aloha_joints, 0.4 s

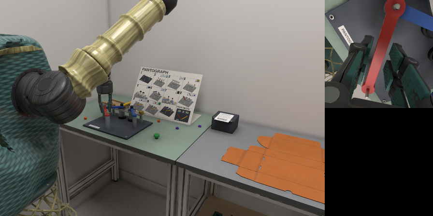R joints 130 20 46 122 -66 -50 36, 571 -10 103, -2 0 -100, 68 -73 -1, 28. Torso joints 566. Base. Camera -446 -786 563, 86 37 -34, 41 -91 3
[2.263, 0.345, 0.801, 2.136, -1.145, -0.880, 0.620, 0.25, 0.566, 0.000, 0.000, 0.000]

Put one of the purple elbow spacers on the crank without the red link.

[2.330, 0.428, 0.828, 2.129, -1.071, -0.972, 0.525, 0.32, 0.566, 0.000, 0.000, 0.000]
